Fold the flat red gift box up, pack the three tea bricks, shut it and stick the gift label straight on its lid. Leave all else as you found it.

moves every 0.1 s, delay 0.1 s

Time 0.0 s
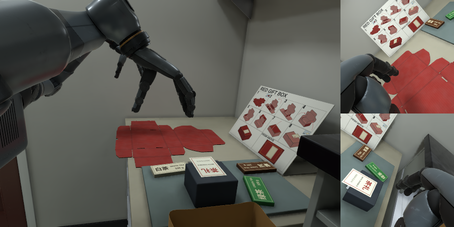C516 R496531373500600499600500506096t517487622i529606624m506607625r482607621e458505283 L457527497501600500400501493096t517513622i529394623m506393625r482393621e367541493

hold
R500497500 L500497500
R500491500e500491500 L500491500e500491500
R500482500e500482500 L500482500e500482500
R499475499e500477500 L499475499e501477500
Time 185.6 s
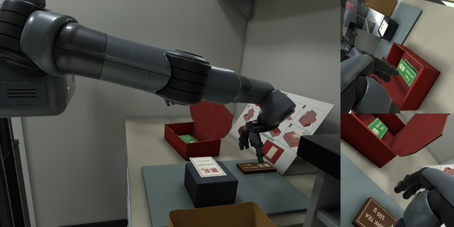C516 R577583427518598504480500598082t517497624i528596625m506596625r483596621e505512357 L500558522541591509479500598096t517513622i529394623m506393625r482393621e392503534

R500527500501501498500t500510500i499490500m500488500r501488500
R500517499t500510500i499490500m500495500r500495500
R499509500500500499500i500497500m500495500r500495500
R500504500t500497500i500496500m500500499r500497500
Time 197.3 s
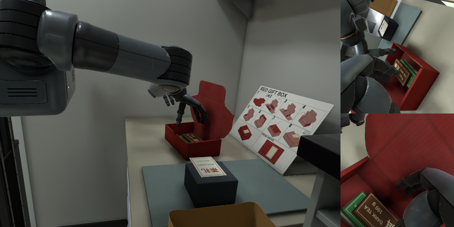C516 R526573479510599489586498551096t517487622i529606623m506607624r482607621e502509381 L500558523541591509479500598096t517513622i529394623m506393625r482393621e392503534

R497482470510472502500e511489437
R498482472509472501500e506484444
R500483476506473498500e502482455
R504485480503474493500 L502498499500500499500
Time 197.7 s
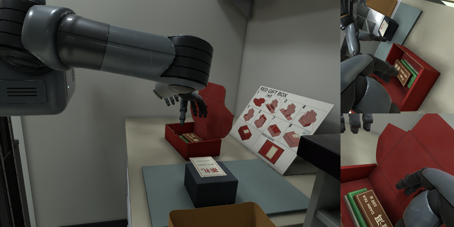C516 R525565467510599507558489581096t517487622i529606623m506607624r482607621e506504354 L501558522541591509479500598096t517513622i529394623m506393625r482393621e392503534

R507486484500475488500 L514487489502501493500e502497500
R510487487499476485500 L525477478503503486500e504498501
R511486488498476483500 L531472473504503483500
R511488488498477483500 L532474475503505484500
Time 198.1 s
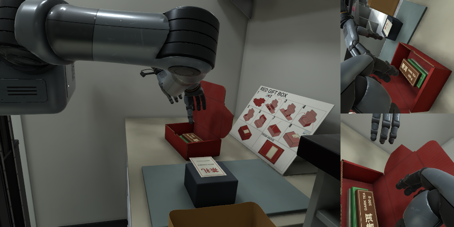C516 R527558460522597513522482596096t517487622i529606623m506607624r482607621e505495343 L506553517551586510481500598096t517513622i529394623m506393625r482393621e393502534

R511485489498477483500 L537482489501513488500
R511489488498477483500 L541497504498522494500
R512488489498478483500 L544505511497527497500e570530489
R512490490498478483500 L542506510497526498500
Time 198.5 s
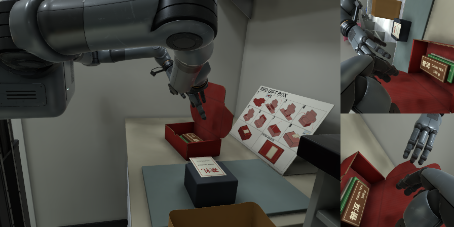C516 R533552454542588522479486597096t517487622i529606623m506607624r482607621e503480338 L524545512566575495505502600096t517513622i529394623m506393625r482393621e414516532

R512489489498477483500 L527502504499517499500
R512489488498477484500 L509500500
R519492500500476489500e487453544
R529497515502474495500e497480558
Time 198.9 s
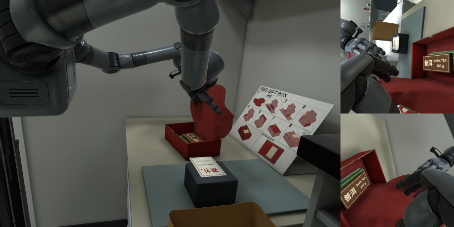C516 R538547450552578534449496586096t517487622i529606623m506607624r482607621e499465342 L535547512564574480525504597096t517513622i529394623m506393625r482393621e427517527

R534503523502474499500e506509556
R535507523502475501500 L503503502
R527507516502481501500
R512501507502490500500
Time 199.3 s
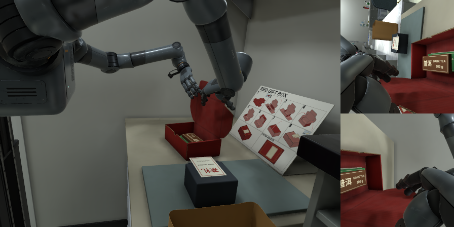C516 R553548459536575555418497558096t517487622i529606623m506607624r482607621e502469369 L534547513564575481525504597096t517513622i529394623m506393625r482393621e426517528

hold
hold
hold
hold
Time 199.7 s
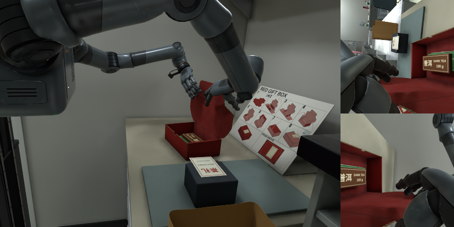C516 R554547460534574558416496553096t517487622i529606623m506607624r482607621e502471370 L533546513564574481525503597096t517513622i529394623m506393625r482393621e426517528

hold
R502500500 L502501500
R501500499 L501501500
L500500500
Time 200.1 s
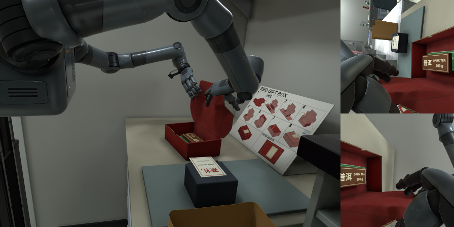C516 R555548460534574558416496554096t517487622i529606623m506607624r482607621e502471369 L534547513564575481524503597096t517513622i529394623m506393625r482393621e427517527

R500500500
hold
hold
hold
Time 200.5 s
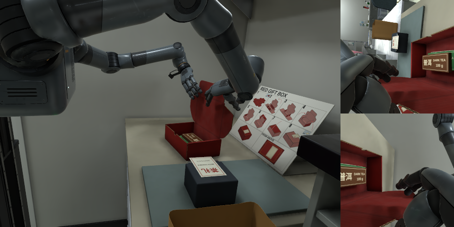C516 R555548460534574558416496554096t517487622i529606623m506607624r482607621e502471370 L534547513564574481524503597096t517513622i529394623m506393625r482393621e427517527

hold
hold
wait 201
R505505500t500508502i499495501m500497500r500498500 L503504499500500499500t500496501i500505501m500502499r500502500
R509509501t500512502i499490501m500494500r500495500e505518501 L506509498t500493502i499509502m500505500r500505500
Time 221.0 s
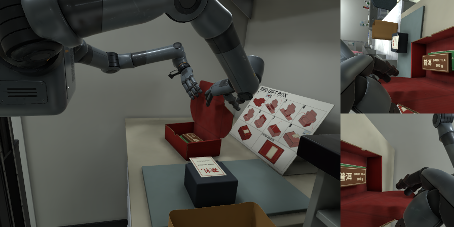C516 R555548460534574558416496554096t517487622i529606623m506607624r482607621e502471370 L534547513564574481524503597096t517513622i529394623m506393625r482393621e427517527

R508513501i499491501m500494500r500495500e506521499 L507513499t500492502i499508501
R506513501t500506500i499494500m500494500r500495500e504516500 L506512501i499506500m500505500r500504500
R504512502t500505500i499494500m500494500r500495500e502513502 L504512501i500504500m500504500r500504500
R502511501t500505500i499494500m500494500r500495500e503514501 L502512501t500499500i500504500m500504500r500504500
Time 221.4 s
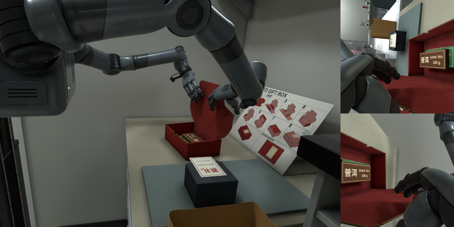C516 R558553460534574558416496554083t517499624i528595624m506600624r483601621e504480370 L537552513565574481525503597087t517505624i528404625m506399625r483399621e430519525

R500510500500502500500t500506500i499494500m500494500r500495500e503510497 L500510501500498500500i500505500m500505500r500504500
R500507499499505500500t500506500i499494500m500494500r500500501e502503491 L498507500500495500500t500504499m500505500r500504500
R497504497499509500500t500506500i499494500m500494500r500501500e502495484 L495505498500491500500i500504500m500505500r500499500
R494500497499513499500t501500500i499494500m500495500e501488479 L493501497501488500500i500505500m500505500
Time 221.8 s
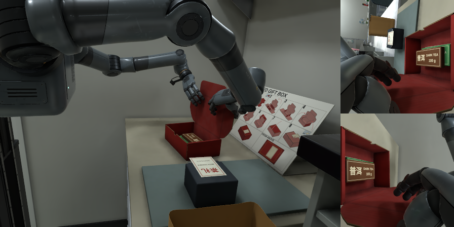C516 R559557460536575556418497558068t516505623i527587624m506592624r483599621e505481367 L537556513565574484520503598083t516506624i528410625m506404625r483403621e426520526

R492498498499513499500t501499500i499494500m500495500 L493500495501487500500m500505500
R492498500500511500500t501498500i499495500m500495500r500499500 L494500495500488500500i500505500m500505500
R494499501500511500500i500495500m500495500 L496500495500489500500i500505500m500505500
R495500501499511500500i500495500m500495500 L497500495500489500500i500505500m500505500
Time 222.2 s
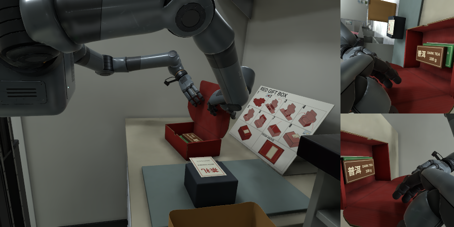C516 R556557459545575549428498569063t516504623i527581625m506587624r483600620e505478361 L534556512567574496504502600081t515510622i527414625m506410625r483400621e419520529

R493500502499514500500i500495500m500495500 L497500493501486500500i500505500m500505500
R491500504499517500500i500495500m500495500 L496500491501484500500i500505500m500505500
R490499505499517500500i500495500m500496500 L496500490501484500500i500505500m500505500
R491500506499515500500i500495500m500495500 L498500490500485500500i500505500m500505500
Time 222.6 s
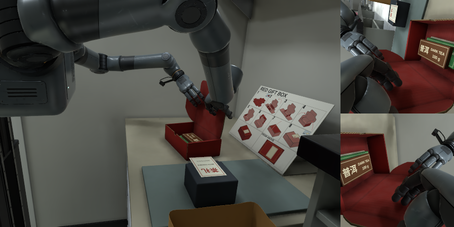C516 R553556460554575538443499582058t516504623i526575625m506581624r483600620e505477356 L533555510566574509485501599075t515510622i527421625m506416625r483400621e412518531

R492501505500512500500i500496500m500496500 L498501491500488500500i500505500m500505500
R493502503500508500500i500496500m500496500 L497502492500492500500i500505500m500505500e493494502
R494502500500505500500i500496500m500496500 L496503494500495500500i500505500m500505500e494494502
R494503499500503500500i500496500m500496500 L495503495i500505500m500505500
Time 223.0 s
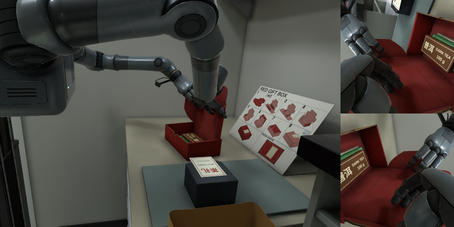C516 R550556461560575528457500590053t516504623i526570625m506576624r483599621e505481352 L531555506563575521469501595069t515510622i526427625m506422625r483401621e408515532

R494504499500502500500i500496500m500496500 L494504497500498500500i500505500m500505500
R494504499500502500500i500496500m500496500 L495504497i499505500m500505500
R495504499499503500500i500496500m500496500 L495504497500498500500i499505500m500505500
R494504499i500495500m500496500 L495503497t502499501i499505500m500505500
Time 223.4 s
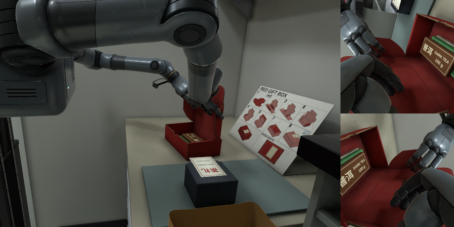C516 R547557460561575527460500592048t516504623i525565625m506571624r483599620e506484349 L529557505563575522466501594063t515510622i525433625m506428625r483401621e405514533

R495503499500502500500i500495500m500496500e501511496 L495503497500498500500i499506500m500505500
R496503499i500495500m500496500 L496502497i499506500m500505500
Ri500495500m500496500 Li499506500m500505500
Ri500495500m500496500 Lt501501500i499506500m500505500
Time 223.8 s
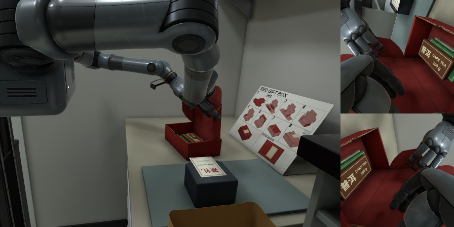C516 R544558460561575525462500593043t516504623i525559625m506566624r483600620e506487347 L526558503562575524464500593057t515511622i525440625m506434625r483401621e403514533

Ri500495500m500496500 Li499506500m500505500
Ri500495500m500496500 Li499506500m500506500
Rm500496501 Lm500506499
Rm500496500 Lt502500500m500506500
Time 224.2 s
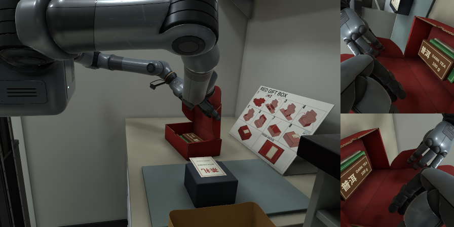C516 R544558460561575525462500593037t516504623i524553625m506561624r483600620e506487347 L526558503562575524464500593053t515513622i524446625m506441625r483401621e403514533

Rm500495500 Li500501499m500505500
Rm500495500 Lm500505500
Rm500495500 Lt501482504i499508497m500501498r500501500
Rt501504501i500499500m500500499r500498501 Lt501471505i499513495m500503497r500503500
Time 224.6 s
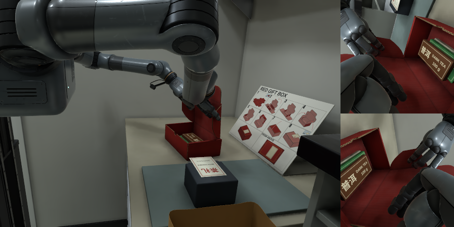C516 R544558460561575525462500593034t516504623i524551625m506555625r483600620e506487347 L526558503562575524464500593048t516513622i524449624m506447625r483401621e403514533

Rt501515500i499493497m500499498r500497501 Lt501463504i499517493m500504497r500504501
Rt502526498i499488494m500497497r500496501 Li499511495m500504498r500504501
Rt503531495i499485493m500494497r500496501 Lt501482499i500506497m500504499r500504500
Rt502523496i499491496r500497500 Lt501490498r500502500
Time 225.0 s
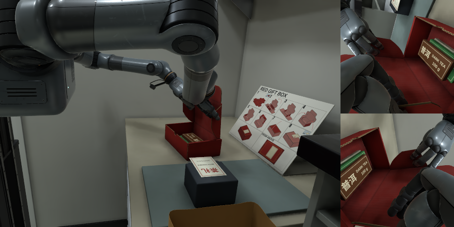C516 R544558460562575525463500593018t516515624i523545622m506553623r483597621e506487347 L526558503562575524464500593007t517482627i522465618m506452621r483404622e403514533

Rt502520494i499493497m500491498r500497500 Lr500502500
Rt502518495i499492496m500492499 Lt502473490i500503498m500507499r500503500
Rt502519495m500492500r500497500 L500500499m500507499
Rr500497500 Lt502476491i500504497
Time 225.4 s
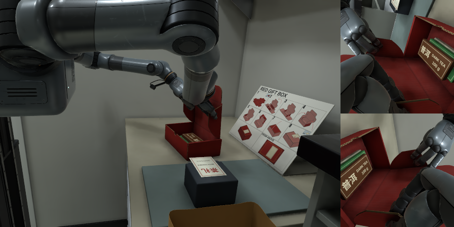C516 R545559460562575524463500593000t517526622i523540620m506543621r483593622e506487347 L526558504562575524463500593001t517477625i523463619m506457621r483408622e403514533

R499500501t502521493i499491495r500497500 Lt502481494i499509495r500503500
R499500501500500500500t502522493r500497500 Lt502482494i499511493
Rm500498498r500497500 L500499498500500499500r500503500
R494503501501499497500t503522493m500497498r500497500 L496502495502499495500r500503500
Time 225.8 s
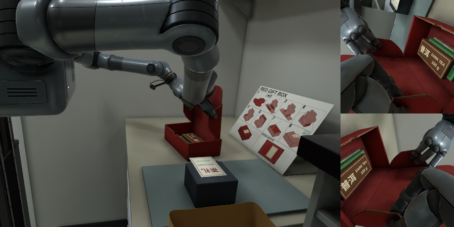C516 R544559460562575524463500593000t517526622i523540621m506542622r484590622e506487347 L526558504562575524463500593000t517476623i523462620m506460620r484411622e403514533

R488505501503499494500r500497500 L491506491504499491500i499509495r500503499
R485507500504499492500 L487509489505500489500t502481495r500503499
R486507499504499491500t502523493i499490494m500498499r500497499 L487510490506500488500i499510494r500504500
R487508498505500490500 L488512491505501488500r500504500
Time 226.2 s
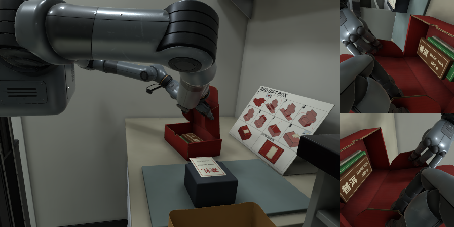C516 R541560460567570527462500593000t518526622i523541621m506541621r484587621e505496343 L523560502569567528462500593000t517477623i523462620m506460620r484415621e397516533

R488509497506500489500i499488494m500499499r500496500 L488514492505501488500r500504500
R489510496506500489500 L488516493505500488500r500504500
R490511496505500489500i499486492r500496500 L489517493505500488500i499510494r500504500
R491511496505500489500 L489518494505500489500r500504500
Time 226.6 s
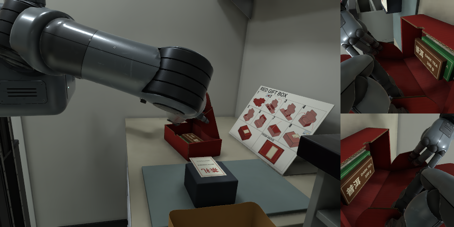C516 R536564459576557531462500593000t518527623i523541622m506541621r484584621e502513337 L518564500580551532462500593000t516477623i523462620m506461620r484419621e387527528

R492511496505500489500 L490519495505500489500t504481495i499511493r500504500
R493512496505501490500 L490520496504500490500t505481495r500504500
R494512496505501490500 L490520496504500491500t506481495r500504499
R495512496504501490500e481530494 L493515497503500494500i499511493r500504499
